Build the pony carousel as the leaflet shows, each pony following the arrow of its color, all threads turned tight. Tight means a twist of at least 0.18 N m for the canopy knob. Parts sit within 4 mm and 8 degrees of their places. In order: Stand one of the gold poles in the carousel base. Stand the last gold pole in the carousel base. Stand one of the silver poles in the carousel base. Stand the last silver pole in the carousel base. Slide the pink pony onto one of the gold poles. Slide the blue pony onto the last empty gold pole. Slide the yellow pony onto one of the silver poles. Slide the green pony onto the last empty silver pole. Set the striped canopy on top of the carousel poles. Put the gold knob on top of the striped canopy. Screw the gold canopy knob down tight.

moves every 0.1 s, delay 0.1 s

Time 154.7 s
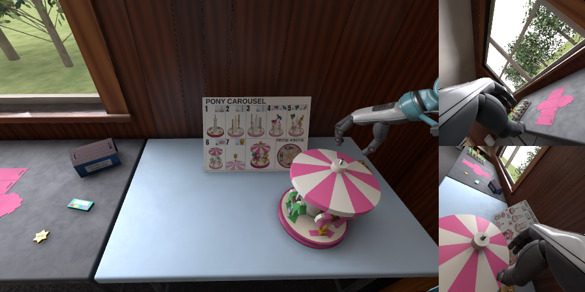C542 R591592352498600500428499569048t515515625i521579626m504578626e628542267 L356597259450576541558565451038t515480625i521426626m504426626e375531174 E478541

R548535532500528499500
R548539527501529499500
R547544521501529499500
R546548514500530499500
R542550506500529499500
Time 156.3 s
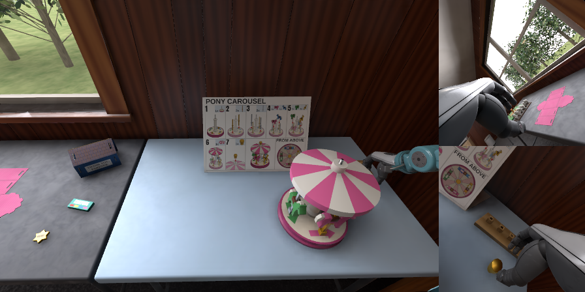C542 R632639364499600500512500599048t515515625i521579626m504578626e622548283 L356597259450576541558565451038t515480625i521426626m504426626e375531174 E478541

R500517500
R499525500
R500527500
R500524500
R501518500
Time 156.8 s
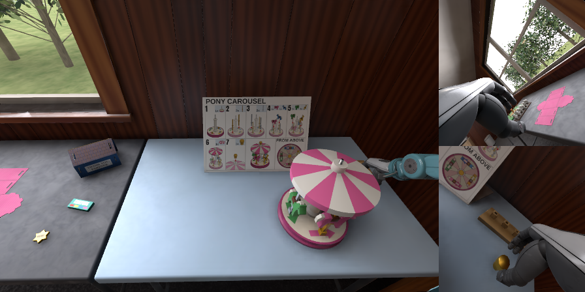C542 R632648363500600500512500599048t515515625i521579626m504578626e619552287 L356597259450576541558565451038t515480625i521426626m504426626e375531174 E478541

R501509500
R500503500
hold
hold
hold
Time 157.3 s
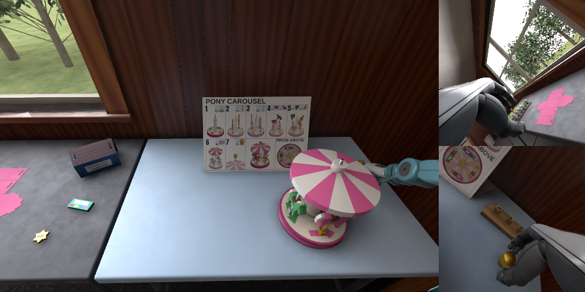C542 R632653363500600500512500599048t515515625i521579626m504578626e618556289 L356597259450576541558565451038t515480625i521426626m504426626e375531174 E478541

Rt500508500i500494500m500494500
hold
Ri500494500m500494500
Rt500505500i500493500m500494500
Rt500505500i500493500m500494500
Rt500505500i500493500m500494500
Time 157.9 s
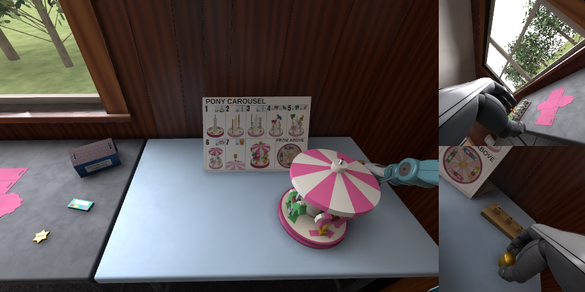C542 R632653363500600500512500599033t515523625i521571626m504571626e618556289 L356597259450576541558565451038t515480625i521426626m504426626e375531174 E478541

Rt500502500m500494500
Rt500504499i500496499m500498499
Rt501511497i499494498m500498498
Rt501517496i499491497m500497498
R500495501t501517495i499490497m500496498
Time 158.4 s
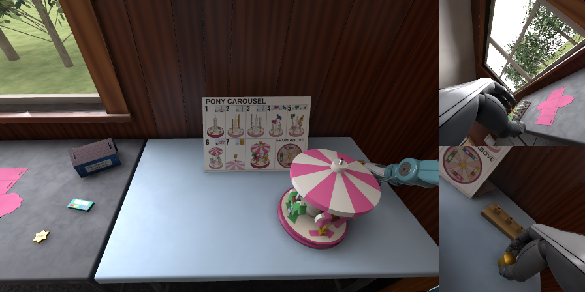C542 R632653363500600500512500599026t515525625i521566626m504566625e618556289 L356597259450576541558565451038t515480625i521426626m504426626e375531174 E478541

R500486501500499500500i500489497m501495498
R501475502500496500500
R502465505500490500500t502515496i499489497
R500456508500482500500
R495448509500474500500
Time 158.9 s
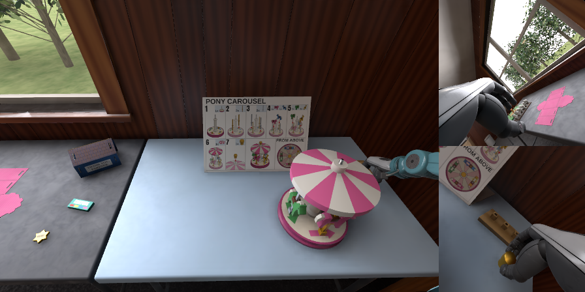C542 R632644365501600500505500600025t515527624i522566626m504567625e620551286 L356597259450576541558565451038t515480625i521426626m504426626e375531174 E478541

R487440506500467500500
R478436500500461501500
R471437493500459501500
R464440487500459500500
R459445481499461500500e503494493
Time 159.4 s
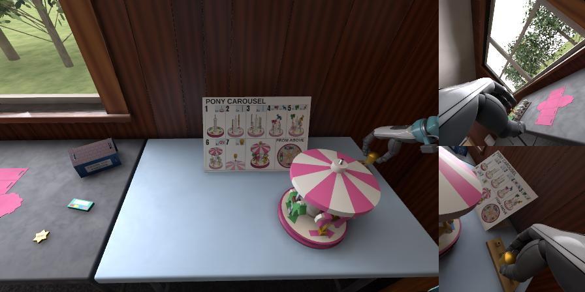C542 R624613366500600500448500586025t515527624i521566626m504567625e623544281 L356597259450576541558565451038t515480625i521426626m504426626e375531174 E478541

R456449476499464500500e503498493 Le500500499
R452454472499466500500
R450458469499468500500
R449466466499470500500
R449471467499473501500
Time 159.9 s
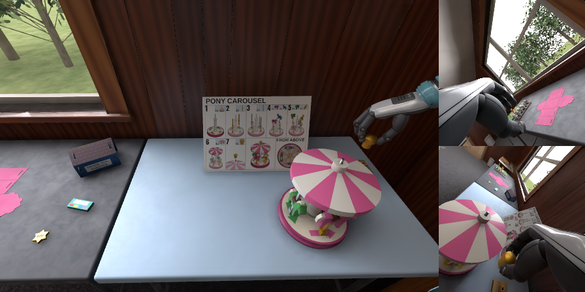C542 R601587353501600501407500538025t515527624i521566626m504567625e625541277 L356596259450576541558565451038t515480625i521426626m504426626e375530174 E478541

R454479469499477501500
R460488472499482500500
R470498478499488500500
R481505487499493500500
R491507493
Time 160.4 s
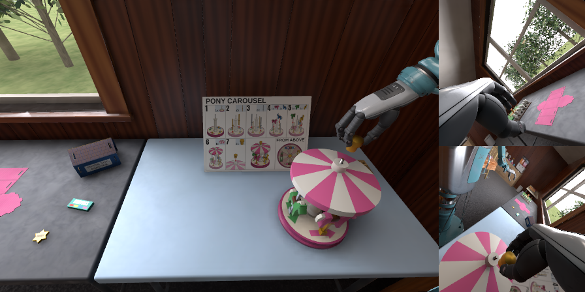C542 R579578338501600501400501501025t515527624i521566626m504567625e626540276 L356596259450576541558565451038t515480625i521426626m504426626e375530174 E478541

R496505498499499501500
hold
hold
hold
hold
R500502500
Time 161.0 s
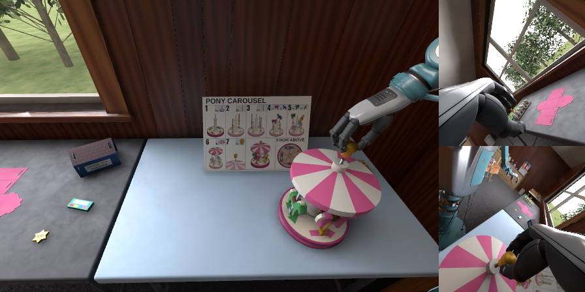C542 R577580337500600500400500498025t515527624i521566626m504567625e626540276 L356596259450576541558565451038t515480625i521426626m504426626e375530174 E478541

R500504500499500500500
R500506500498500501500
R500506500
R500506500
R500506500
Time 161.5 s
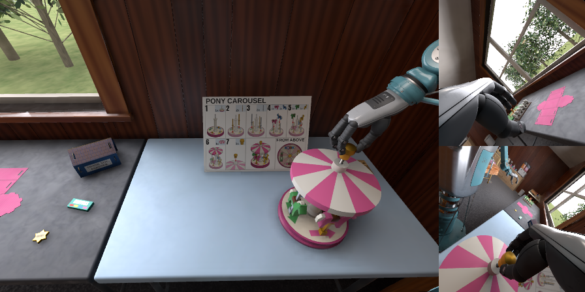C542 R577582337499600498400499498025t515527624i521566626m504567625e626540276 L356596259450576541558565451038t515480625i521426626m504426626e375530174 E478541

R500506500
R500506500
R500506500
R500504500
hold
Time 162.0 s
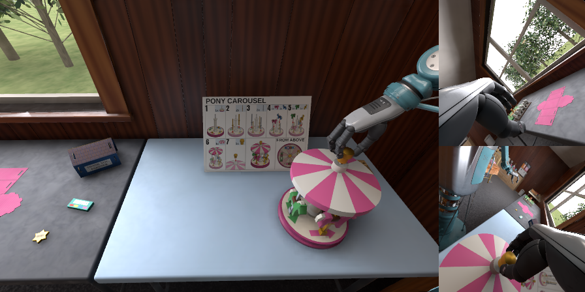C542 R576585337499600498400499498025t515527624i521566626m504567625e626540276 L356596259450576541558565451038t515480625i521426626m504426626e375530174 E478541

hold
hold
R500501500500510500500
R500501500500520500500
R500501500500529500500e508498476
R500501500500536500500
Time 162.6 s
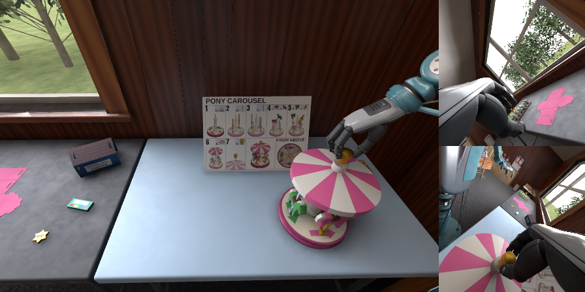C542 R576585337499600498401499512025t515527624i521566626m504567625e627539272 L356596259450576541558565451038t515480625i521426626m504426626e375530174 E478541

R500501501500543500500
R500501501500548500500
R500501501500548500500e503491477
R500501500500547500500
R500501501500546500500
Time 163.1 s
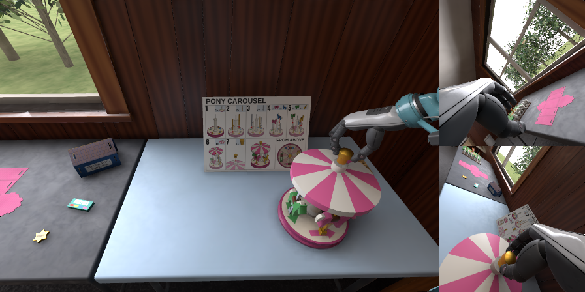C542 R576585337499600499436500577025t515527624i521566626m504567625e630536258 L356597259450576541558565451038t515480625i521426626m504426626e375530174 E478541

R500502501500547499500
R500501501500548499500
R501501501501552500500
R501501502501555500500
R501501502500553500500
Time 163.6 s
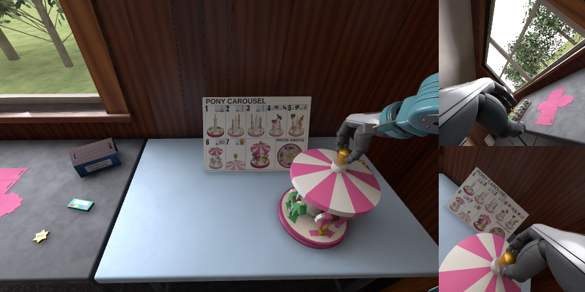C542 R576586337499600501516500599025t515527624i521566626m504567625e629535264 L356597259450576541558565451038t515480625i521426626m504426626e375531174 E478541

R501501501500546499500
R501501501500534499500
R501501501500522499500
R501501500499512500500t503516496m499496499
R501501500499505500500
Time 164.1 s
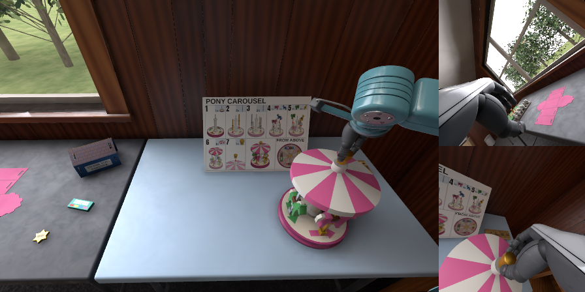C542 R576586338500600503576498565025t514526624i521565626m504566625e621543285 L356597259450576541558565451038t515480625i521426626m504426626e375531174 E478541

hold
hold
Rt502510498i500493498m500498500
Rt500502500i500498500m500499500
R501501500499496500500t500499500i500501500m500501500
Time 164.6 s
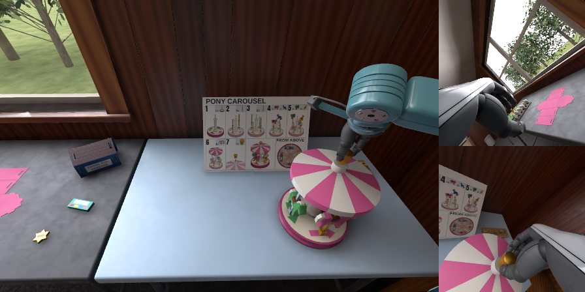C542 R576586338500600502579499562025t515526624i521566626m503566625e621543287 L356597259450576541558565451038t515480625i521426626m504426626e375531174 E478541

R501501500499491500500t500499500i500502500m500502500
R501501500498482501500t500499500i500502500m500503500
R500500500498472502500t500498500i500503500m500503500
R500500500496460503500t500494500i500508500m500507500e517488460
R500500500495451503500t500493500m501506500
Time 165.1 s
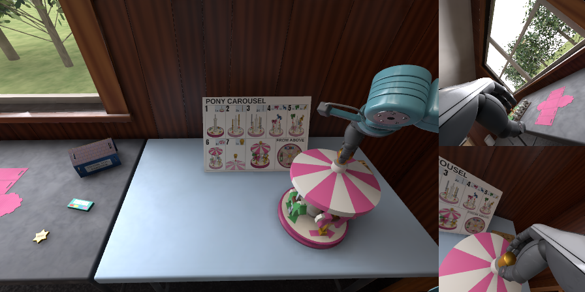C542 R576586337498600498556502583032t515522625i521569626m503569625e624540279 L356597259450576541558565451038t515480625i521426626m504426626e375530174 E478541

R500499500495447502500t500496500
R500499500495446501500t500499500
R500499500495446501500m500501500
R500499501495446500500
R499499501496446499500
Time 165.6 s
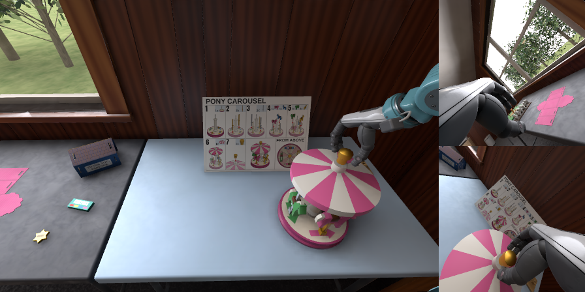C542 R576586337504599488466513593043t515518625i521575626m504575625e629536264 L356597259450576541558565451038t515480625i521426626m504426626e375530174 E478541

R498500500496446497500
R499500499497446496500
R499500499498446496500
R499500499499446496500
R500500498499446495500
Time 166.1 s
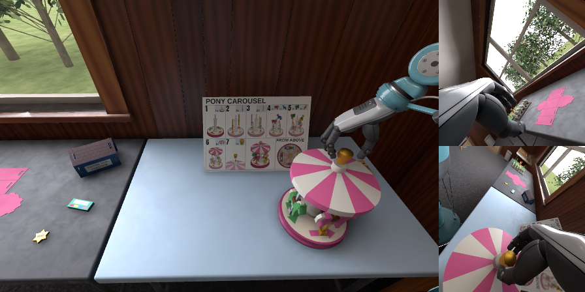C542 R576586337520598493405521525043t515518625i521576626m504575625e626539274 L356597259450576541558565451038t515480625i521426626m504426626e375530174 E478541

R500500498500446495500
R501500498501446495500
R501500498503447496500
R501501498504447496500
R502501498504447497500e493501512
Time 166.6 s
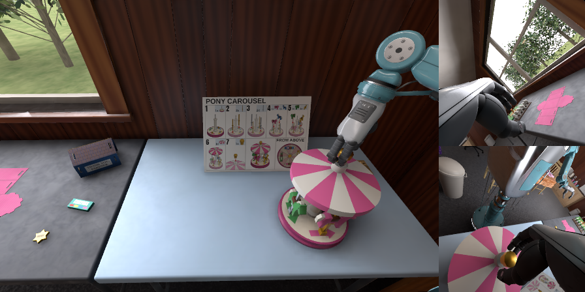C542 R577585337522596518427529438043t515518625i521576626m504575625e620543288 L356597259450576541558565451038t515480625i521426626m504426626e375530174 E478541

R502500499504447497500
R503499499505447499500
R503500500505447500500
R503501500504453500500
R502501500503462500500
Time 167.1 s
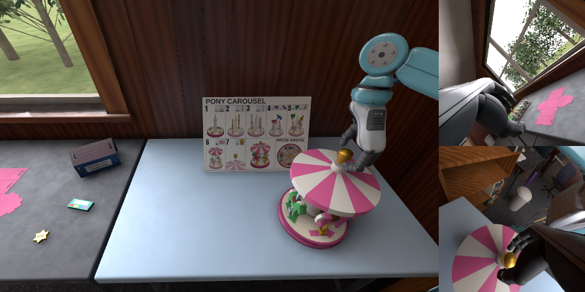C542 R577585337497593537508537408043t515518625i521576626m504575625e618543291 L356597259450576541558565451038t515480625i521426626m504426626e375531174 E478541

R501500500502473501500
R501499500501483501500
R501500500501492501500
hold
R500500501500500500500
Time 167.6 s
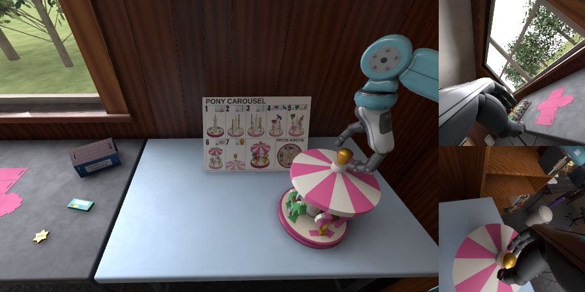C542 R577586337482592536540540418043t515518625i521576626m504575625e619543289 L356597259450576541558565451038t515480625i521426626m504426626e375531174 E478541

hold
hold
R499500500t500506500i500493500m500495500
R498500500501501500500
Rt500506500i500493500m500495500
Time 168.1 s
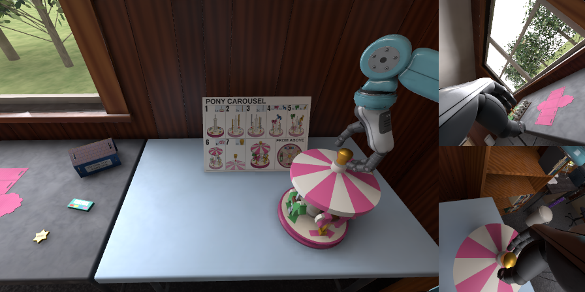C542 R577586337483592536539540417037t515521625i521572626m504573625e619543289 L356597259450576541558565451038t515480625i521426626m504426626e375531174 E478541

R499500500500502500500t500505500i500493500m500495500
R500500500500503500500t500505500i500498499m500495500
R499500500500504500500t500501500i499496499m500499500
R499500500500509500500t501507498i499493498m500498499
R499500500500515500500t501512496i499489497m500496498
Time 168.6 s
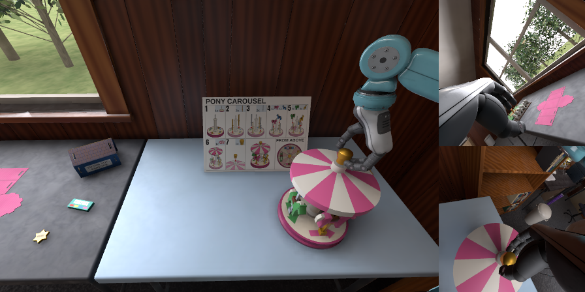C542 R577586337485591538535541415030t515525625i521569626m504569626e619543289 L356597259450576541558565451038t515480625i521426626m504426626e375531174 E478541

R498499499500524500500t501515496i499487497m500495498
R497499499500534500500
R496499499500545500500
R495499500501552500500
R495499501501555500500t502513497
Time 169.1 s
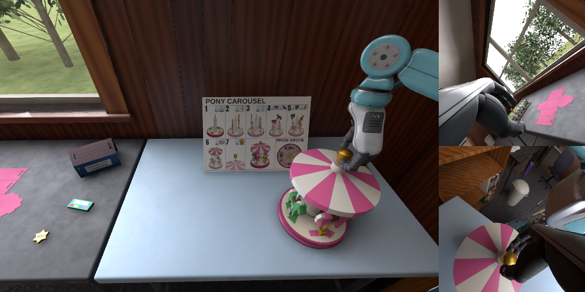C542 R577586337509591540482541410027t515526624i521567626m504568625e618544290 L356597259450576541558565451038t515480625i521426626m504426626e375531174 E478541

R496499502500557500500
R496499503500557501500
R496499503501557500500
R497499504501557500500
R498499504500557500500
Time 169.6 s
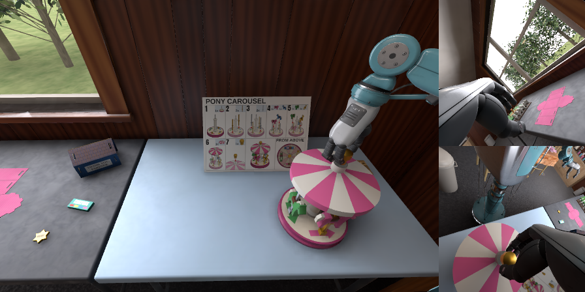C542 R576586337539591514415541468027t516526624i521567626m504568625e620543288 L356597259450576541558565451038t515480625i521426626m504426626e375531174 E478541

R499499505500557500500
R500499505501557500500
R501499505501557500500
R502499504501557500500
R502499504500557500500
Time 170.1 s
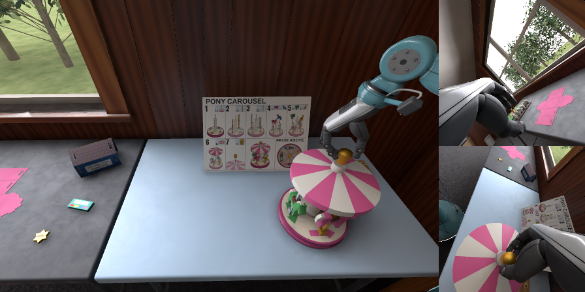C542 R576586337532591474428541556027t516526624i521567626m504568625e622541283 L356597259450576541558565451038t515480625i521426626m504426626e375531174 E478541

R503499504500556500500
R504499503500557500500
R504499502501557499500
R504499501500557499500t500515496
R504499500500557500500
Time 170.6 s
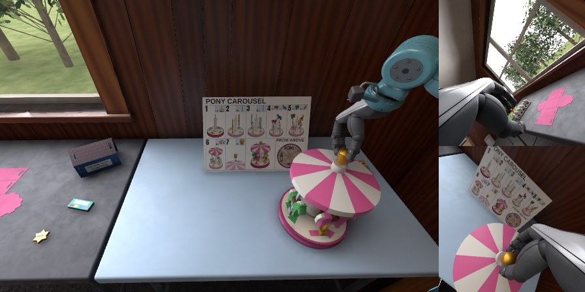C542 R576586338496591459510541591027t515525624i521567626m504568625e624540280 L356597259450576541558565451038t515480625i521426626m504426626e375531174 E478541

R504499499500557500500
R504499498500557499500
R504499498500557499500
R503499497500557500500
R502499496500557500500
